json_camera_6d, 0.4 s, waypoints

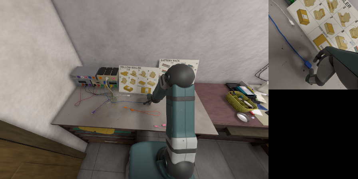R 146 124 904, 5 67 74, -11 -73 67, 15, tips 17 26 106, 18 68 108, 6 43 74. Base. Camera 757, 0 -68 -74
{"arm": {"position": [0.146, 0.124, 0.904], "rotation": [-0.992, 0.119, -0.036, -0.112, -0.734, 0.670], "gripper": 0.015, "thumb": [0.017, 0.026, 0.106], "index": [0.018, 0.068, 0.108], "middle": [0.006, 0.043, 0.074]}, "base": [0.000, 0.000, 0.000]}

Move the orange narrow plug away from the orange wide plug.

{"arm": {"position": [0.154, 0.105, 0.884], "rotation": [-0.994, 0.106, -0.024, -0.095, -0.735, 0.672], "gripper": 0.015, "thumb": [0.017, 0.026, 0.107], "index": [0.018, 0.068, 0.108], "middle": [0.006, 0.044, 0.074]}, "base": [0.000, 0.000, 0.000]}
